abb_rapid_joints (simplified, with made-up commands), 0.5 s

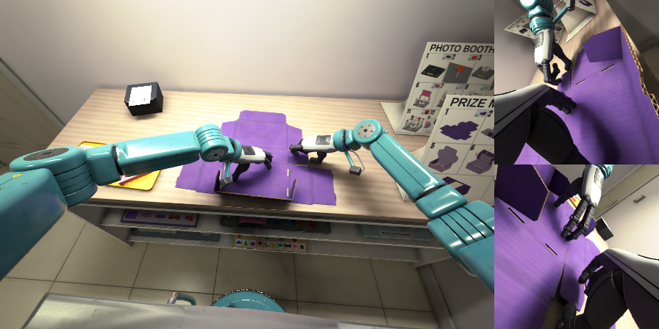R joints 51 26 -44 61 86 -55 -76, 594 -153 7, 22 13 -97, 22 96 18, 23, tips 18 21 105, 17 74 107, 6 43 75. L joints 65 25 -83 87 54 -42 4, 516 18 14, 9 1 -100, -49 87 -4, 96, tips 16 16 121, 21 -106 124, 4 -107 125. Torso joints 278. Base. Head 5 54. Camera 149 6 563, 58 5 -81, 8 -100 0
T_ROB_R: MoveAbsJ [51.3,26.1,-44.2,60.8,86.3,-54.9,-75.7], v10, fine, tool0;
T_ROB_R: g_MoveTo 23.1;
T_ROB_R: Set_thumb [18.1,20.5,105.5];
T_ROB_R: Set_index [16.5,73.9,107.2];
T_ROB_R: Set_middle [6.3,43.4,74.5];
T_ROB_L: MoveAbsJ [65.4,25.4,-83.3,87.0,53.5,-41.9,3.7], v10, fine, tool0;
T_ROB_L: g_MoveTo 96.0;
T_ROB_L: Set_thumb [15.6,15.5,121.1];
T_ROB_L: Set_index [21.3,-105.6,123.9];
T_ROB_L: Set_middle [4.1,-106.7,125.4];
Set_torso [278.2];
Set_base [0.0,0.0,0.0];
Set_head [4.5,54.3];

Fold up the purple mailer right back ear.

T_ROB_R: MoveAbsJ [51.9,23.5,-45.1,59.3,84.6,-53.7,-74.6], v40, fine, tool0;
T_ROB_R: g_MoveTo 24.4;
T_ROB_R: Set_thumb [16.1,19.5,106.5];
T_ROB_R: Set_index [16.6,74.1,107.3];
T_ROB_R: Set_middle [6.3,43.4,74.8];
T_ROB_L: MoveAbsJ [63.6,25.4,-83.7,85.0,53.3,-39.2,2.6], v30, fine, tool0;
T_ROB_L: g_MoveTo 91.6;
T_ROB_L: Set_thumb [19.2,6.8,123.0];
T_ROB_L: Set_index [21.4,-105.6,123.8];
T_ROB_L: Set_middle [4.0,-100.5,127.0];
Set_torso [277.2];
Set_base [0.0,-0.1,0.0];
Set_head [4.5,54.4];
